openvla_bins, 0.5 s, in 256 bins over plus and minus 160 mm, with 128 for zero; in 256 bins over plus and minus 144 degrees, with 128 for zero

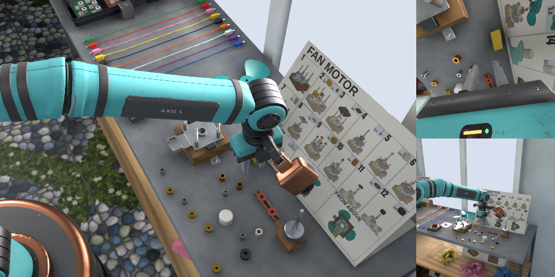R 108 64 1029, 0 59 81, 92 -33 23, 32. Camera 926, 0 -58 -81

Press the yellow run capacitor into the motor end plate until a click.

136 102 148 128 127 127 74
